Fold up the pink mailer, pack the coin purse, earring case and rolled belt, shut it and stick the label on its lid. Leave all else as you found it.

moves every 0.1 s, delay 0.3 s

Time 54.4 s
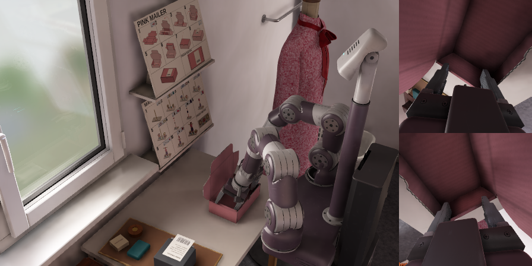C534 R549838656485596525429472565070e584722622 L523837617462592511587539470072e552726576

hold
hold
hold
L498510500
L499511501
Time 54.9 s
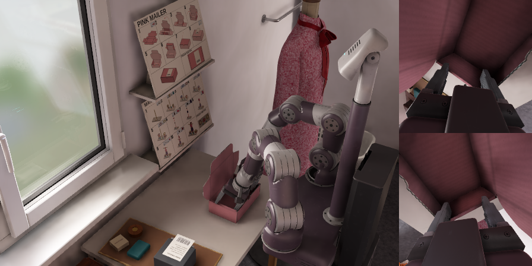C534 R549838656485596525430472565070e583722622 L523838617460591512586542471073e552727576

hold
L499511501
hold
hold
R501504500
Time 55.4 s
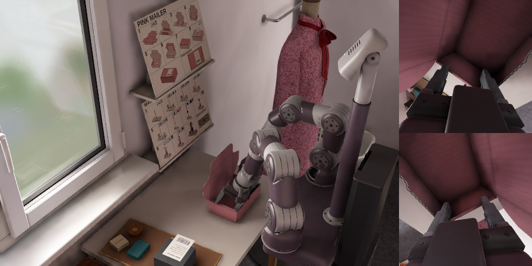C534 R549838656485596525430472565070e583723622 L523838617459591511586542471073e553727576

R500499499
R499496497
R498492497
R500481501498505499500 L499511499
R504470505496511500491
R508473510492521500500
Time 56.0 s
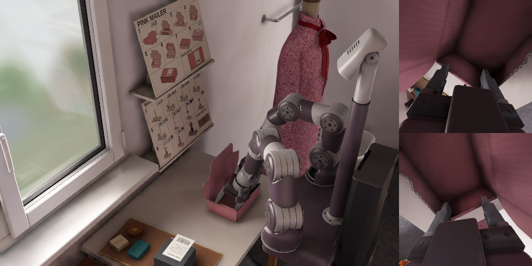C534 R549837655487596524429474566070e582721623 L523838618459590511586543471073e553727576

R510483515489531500492
R511491517488536500500
R512495517487537501491
R511497517487537501500
R511499517488536501492
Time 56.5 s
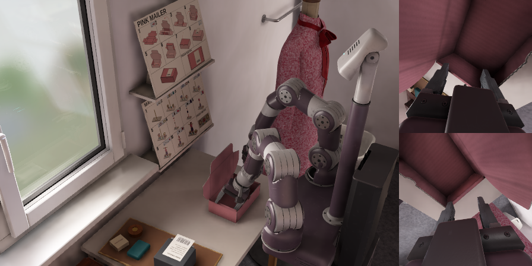C534 R553825660494599515459484590053e581707628 L523838618459590511586543471073e553727576

R510499516489536501500
R510499516489535500494
R508499515490530500500
R506500511492523501500
R503500506495513500500
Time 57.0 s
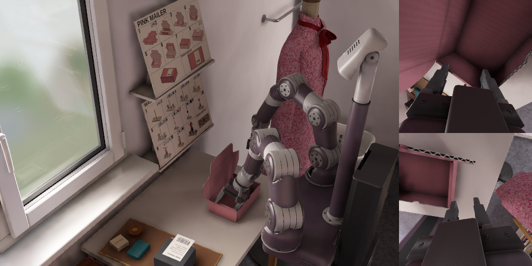C534 R560823669495600495528506596030e584708640 L523838618459590511586543471073e553727576

hold
hold
R498500500501500500500
hold
hold
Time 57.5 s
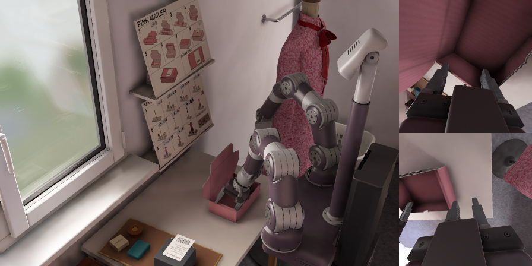C534 R562823673491599486554516582030e587710646 L523838618459590511586543471073e553727576

hold
hold
hold
R498501501
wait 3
L499509499496501491500
L500508499494501487500
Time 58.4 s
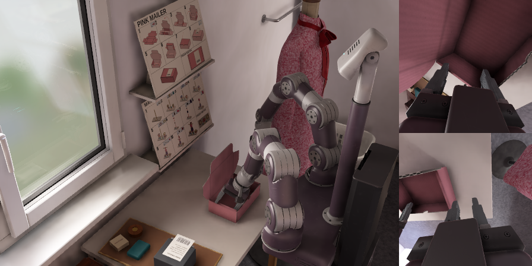C534 R562823673491599487554516583030e587710646 L523838618459590511586543471073e553727576

L500507499493501487500
L499507499493501487500
hold
L500510498498500494500
hold
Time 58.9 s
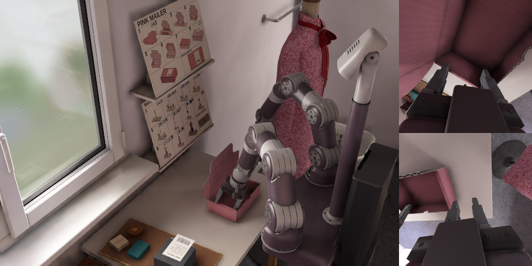C534 R562823673491599487554516583030e587710646 L523837618470595504590530468073e549724580

L500510498499501496500
hold
hold
L500511498
L500512498
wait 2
R486504484499500501500 L500510498
